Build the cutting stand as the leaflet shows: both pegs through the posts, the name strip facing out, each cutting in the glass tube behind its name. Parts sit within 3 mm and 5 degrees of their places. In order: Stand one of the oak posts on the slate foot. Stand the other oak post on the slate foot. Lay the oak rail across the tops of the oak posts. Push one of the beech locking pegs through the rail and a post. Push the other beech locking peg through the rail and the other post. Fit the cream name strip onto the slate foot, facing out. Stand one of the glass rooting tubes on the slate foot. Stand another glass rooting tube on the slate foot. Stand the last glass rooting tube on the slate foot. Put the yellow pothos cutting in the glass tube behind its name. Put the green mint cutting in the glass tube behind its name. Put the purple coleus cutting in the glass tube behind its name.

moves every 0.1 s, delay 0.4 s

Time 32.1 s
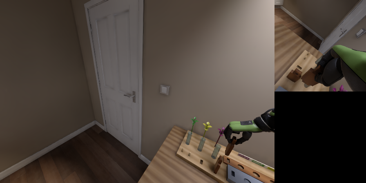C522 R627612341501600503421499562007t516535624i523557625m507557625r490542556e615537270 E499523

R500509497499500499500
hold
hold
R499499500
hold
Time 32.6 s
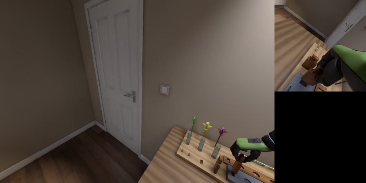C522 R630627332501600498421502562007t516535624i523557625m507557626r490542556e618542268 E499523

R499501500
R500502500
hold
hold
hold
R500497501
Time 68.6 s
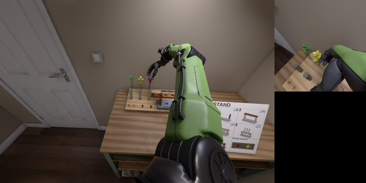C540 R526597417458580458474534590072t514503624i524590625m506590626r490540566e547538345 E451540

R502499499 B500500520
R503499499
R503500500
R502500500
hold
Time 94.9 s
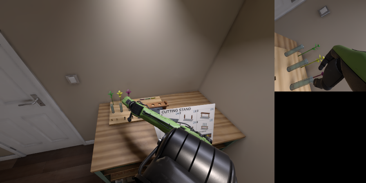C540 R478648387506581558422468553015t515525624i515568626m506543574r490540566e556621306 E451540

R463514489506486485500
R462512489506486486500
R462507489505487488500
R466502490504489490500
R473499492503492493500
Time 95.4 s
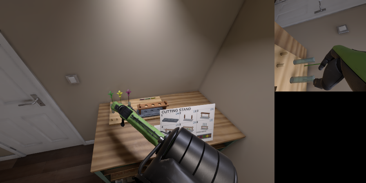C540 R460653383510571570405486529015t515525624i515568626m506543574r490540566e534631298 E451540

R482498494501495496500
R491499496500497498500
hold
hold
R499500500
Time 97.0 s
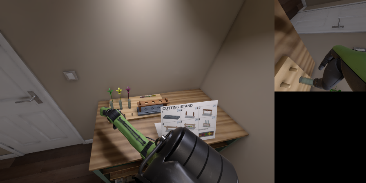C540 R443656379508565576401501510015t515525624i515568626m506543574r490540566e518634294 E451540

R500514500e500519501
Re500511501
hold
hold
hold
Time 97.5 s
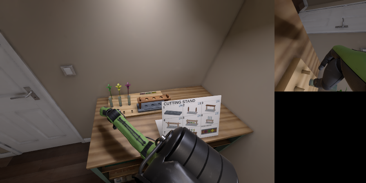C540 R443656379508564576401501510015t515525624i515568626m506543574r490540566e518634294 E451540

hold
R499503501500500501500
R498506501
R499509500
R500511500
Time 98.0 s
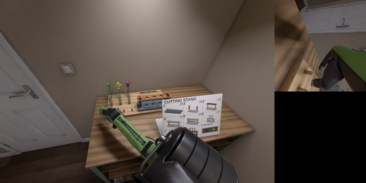C540 R443654379508564576401500510015t515525624i515568626m506543574r490540566e518633295 E451540

R500511500
R500509500
R500506500
hold
R499500499500500500500
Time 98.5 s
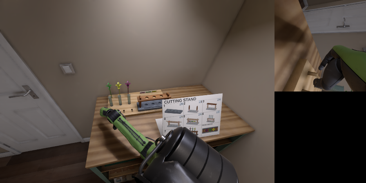C540 R443659379507565576401500510015t515525624i515568626m506543574r490540566e518633294 E451540

Rt500504500i500495500
R500500500t500505500i500494500
Rt500505500i500494500
Rt500504500i501494500
Rt500504500i501494500
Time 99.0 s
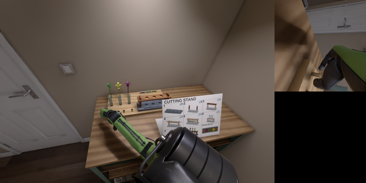C540 R443660379507565576400499510015t515526624i515567626m506543574r490540566e517633294 E451540

Rt500504500i501494500
Rt500504500i501494500
Rt500504500i501494500
Rt500501500i500497499
Rt500505498i500494497m500500499r500500499
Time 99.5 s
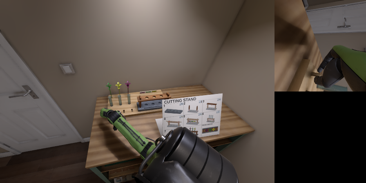C540 R443660379507565576400499510003t515533624i516558626m506543574r490540566e518633294 E451540

Rt501509497i501490496m500500497r500500497
Rt501512496
Rt501512496i502490496m500500497r500500497
Rt501512497m500500497r500500497
Ri502489496m500500497
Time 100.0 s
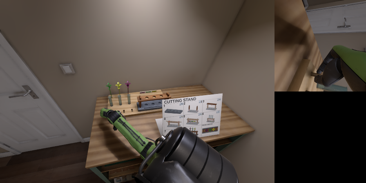C540 R443660379507565576400499510000t515534624i516554626m506543573r490540565e518633294 E451540

Rt501510497m500500497r500500497
hold
R500499500t502510497m500500497r500501497
R500494500e500495500
R500486500e500487500
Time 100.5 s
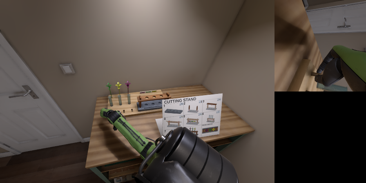C540 R443660379507565576400499510000t515535624i517555626m506544567r490540560e518633294 E451540

R500480500m500501497r500501498e500481500
R500478500e500479500
R500481500e500479499
R500488500e500486499
hold
hold
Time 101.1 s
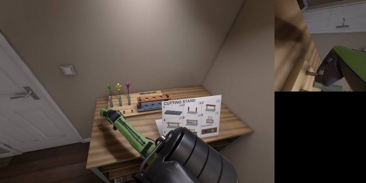C540 R443660379507565576401500510000t515535624i517554626m506544564r490542557e518632294 E451540

hold
hold
hold
R500498500
R500497500e500497500
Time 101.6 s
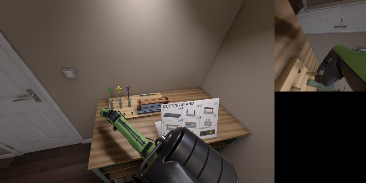C540 R443660379507565576401500510000t515535624i517554626m506545563r490542556e518633294 E451540

Re500496500
hold
hold
hold
R506496501500502502500
R513491503499505504500
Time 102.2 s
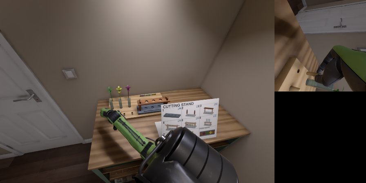C540 R443661379507565576401499510000t515535624i517554626m506545563r490542556e518633294 E451540

R522485505498507507500
R528480506497510510500
R534474507496512513500
R535469508496512515500
R534466508497511516500
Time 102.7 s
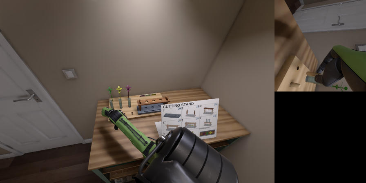C540 R448657380508566574401494516000t515535624i517554626m506545563r490542556e523633295 E451540

R531467507497510517500
R528469507497508517500
R525472509497507516500
R523477511496506515500
R523483513495505514500
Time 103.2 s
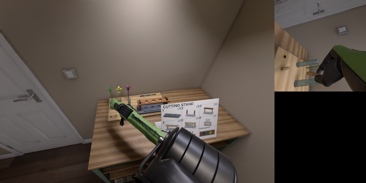C540 R465642383503573569412470536000t515535624i517554626m506545563r490542556e545627302 E451540

R524490516493505513500
R527496519492505512500
R530501521491506511500
R533505523489506510500
R535506525489507510500
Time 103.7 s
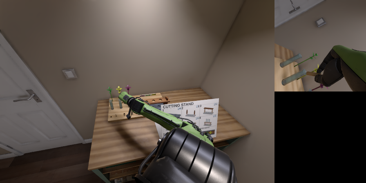C540 R478632389490577562427452548000t515535624i517554626m506545563r490542556e566610313 E451540

R537506526488508510500
R537505525488508509500
R537503525487509509500
R536499524487510510500
R533496523487510510500t503511497r500501500
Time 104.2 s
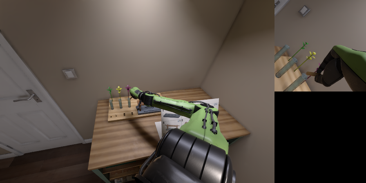C540 R495634400481585548443450565000t515535624i517554626m506545563r490542556e578587322 E451540

R529493521487510510500
R526492520487511510500
R521491518486511510500
R517491515485511511500
R511494509484511511500
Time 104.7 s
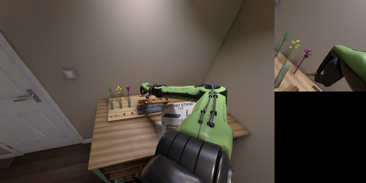C540 R513634412471591531464460584000t516535624i517554626m506545563r490543556e579567329 E451540

R507500501482511512500
R501514486480508511500
R498527471480504509500
R498530466484500506500
R498526468490498503500
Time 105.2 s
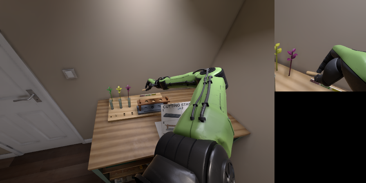C540 R520631418457589512488481598000t516535624i517555626m506545563r490543556e573553335 E451540

R498519475494497502500
R498513482496497501500
R499506491
hold
hold
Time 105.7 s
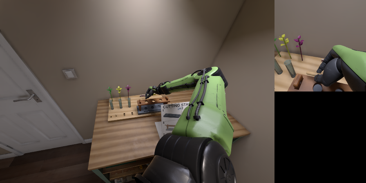C540 R519644402448585491490505599000t516535624i517555626m506545563r490543556e574555334 E451540

R499500500501500499500
R499501500501501498500
R498501499501501497500
R498501499
R499501499501501498500
R499501499502501497500
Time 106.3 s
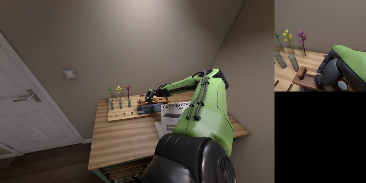C540 R519646400449585489489506599000t516535624i517555626m506545563r490543556e574555334 E451540

R499501499
R498501499501500498500
R497500500501500498500
R496500500
R496500499501501499500t501511497
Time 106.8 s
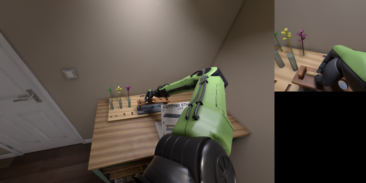C540 R518647399452588492490504599000t516535624i517555626m506545563r490543556e573554335 E451540

R496500498501501499500
hold
R498500498
hold
R498500499
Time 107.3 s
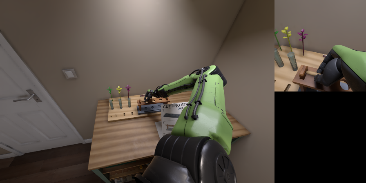C540 R517647399455589493491503600000t516535624i517555626m506545563r490543556e572553335 E451540

R498499501500500499500
R497499501500501498500
R497499501500501498500
hold
R499500499
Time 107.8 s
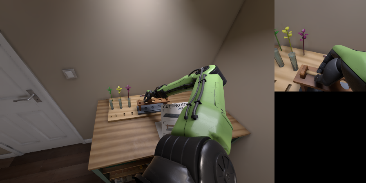C540 R516647399455589494491503600000t516535625i517555626m506545563r490543556e571552336 E451540

hold
R499500499
hold
hold
hold
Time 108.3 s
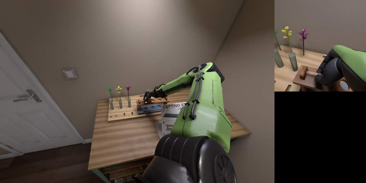C540 R515647399457590494492503600000t515535624i517555626m506545563r490543556e570551337 E451540

R500500499
R500500498500499501500
R499500498
hold
R499499501500501499500
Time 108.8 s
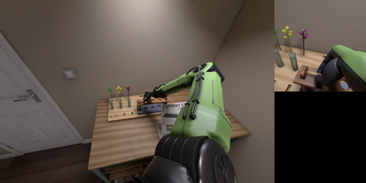C540 R515647399457590494492503600000t515535624i517555626m506545563r490543556e570551337 E451540

R499499503500501498500
R499499502500501498500
hold
R500500499500500500500
R500500498500499501500
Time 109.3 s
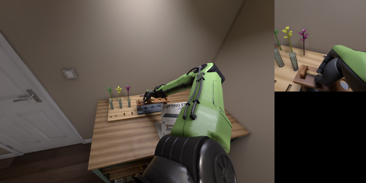C540 R515647399457590494492503600000t515535624i516555626m506545563r490543556e569551337 E451540

hold
Ri501490497
R499500499
hold
hold
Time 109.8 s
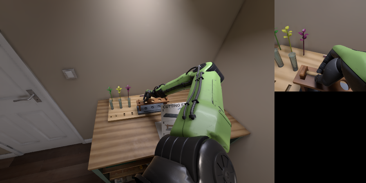C540 R515647399457590494492503600000t515535624i516555626m506545563r490543556e569551337 E451540

R500499500
R499499500500500501500
R499499500
hold
R500501499500500499500
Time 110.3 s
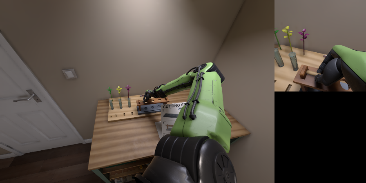C540 R515647399457590494492503600000t515535624i516555626m506545563r490543556e570551337 E451540

R499501499500501498500
R499501499
hold
hold
R500499500500499501500
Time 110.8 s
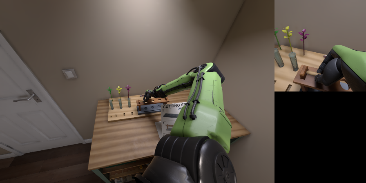C540 R515647399457590494493503600000t515535624i516555626m506545563r490543556e569551337 E451540

hold
hold
hold
R501500500500500501500
R503500500500499502500
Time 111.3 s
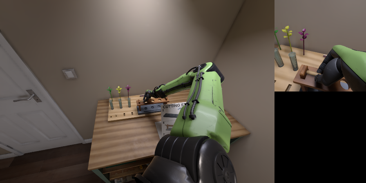C540 R515647399457590494492503600000t515535624i516555626m506545563r490543556e570551337 E451540

R505500501499498502500
R505500501499498502500
R504499501499498502500
R504499501499498501500
R504499501499499501500
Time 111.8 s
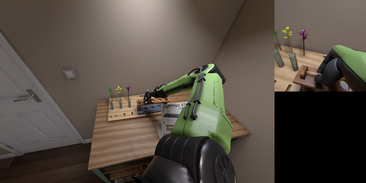C540 R516647399455589493491503600000t515535624i516555626m506545563r490543556e571553336 E451540

R504500501499499501500
hold
hold
hold
R499499500
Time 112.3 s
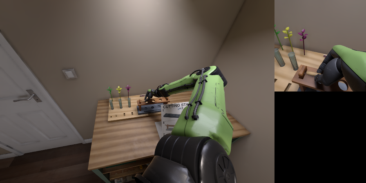C540 R518646399453588490488505599000t515535624i516555626m506545563r490543556e573554335 E451540

R499495500e499495501
R500490500e499490501
R501489499e500488500
R500493499
hold
hold
